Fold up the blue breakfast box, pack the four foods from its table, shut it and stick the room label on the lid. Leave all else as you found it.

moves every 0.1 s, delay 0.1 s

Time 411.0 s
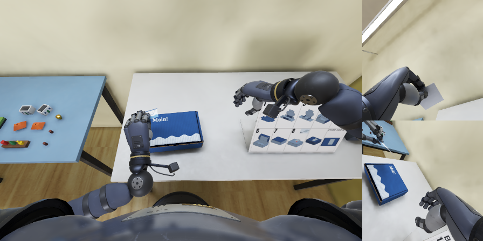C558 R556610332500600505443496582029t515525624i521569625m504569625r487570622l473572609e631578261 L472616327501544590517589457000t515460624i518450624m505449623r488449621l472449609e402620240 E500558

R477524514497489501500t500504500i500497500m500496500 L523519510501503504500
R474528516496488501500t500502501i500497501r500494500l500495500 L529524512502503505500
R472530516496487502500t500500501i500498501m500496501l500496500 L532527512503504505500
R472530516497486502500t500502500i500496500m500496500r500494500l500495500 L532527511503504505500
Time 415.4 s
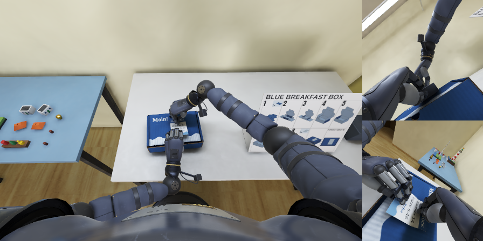C558 R498659348495599490400495499000t513557618i521545623m503546622r488548620l473553610e575605297 L500656331507542590497591458000t515460624i518450624m504449624r488449621l472449609e426629249 E500558

Lt502488496i501510496m500502499
Rt507522485i498484491 Lt501495499i501504499m500501500
Rt507520486i498485492m502494498 L501498500t500501500i500499500m500499500r500499500l500499500
Rt507521485i498484491 Lt500502500i499498500m500498500r500498500l500498500
Rt507523484i498483490m502493497 L501498500t500499500i500501500m500501500r500501500l500501500
L500498500499501500500t500499500i500499500m500499500r500499500l500499500
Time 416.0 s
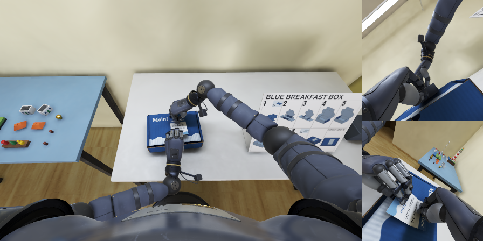C558 R498659348495599490400495499000t513557618i521545623m504546622r488548620l473553610e575605297 L500655331507542590497591458000t514463625i518448624m504448624r488448620l472447609e426629249 E500558

Ri498483491 L500498501t501501499i500498500m500497500r500497500l500497500
L500497502493500501500t501511499i500487501m500486501r500488500l500482500e495499499
L500495503486500502500t501503499i501496501m500496501r500495501l500493500
L498495502483500502500t501509499i502490501m500491501r500490501l501490500
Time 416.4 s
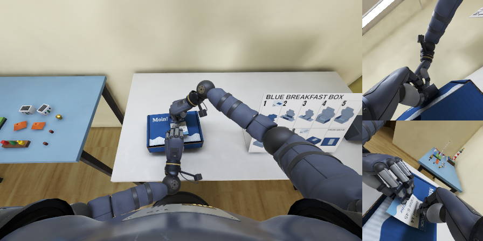C558 R498659348495599491400495499000t514557618i521545623m504545622r488548620l473553610e575606297 L500654331507549587496587451014t514470625i518441625m504440624r488441621l472437610e424629248 E500558

L496496501482500501500t501504499i502496500m500496500r500495501l501497500
L493495500483500501500t500510498i501491500m500491500r500491500l500492500
L490495498484500501500t500505499i501496500m500496500r500496500l500497500
L486496497489500501500t500507499i501495500m500495500r500495500l500495500
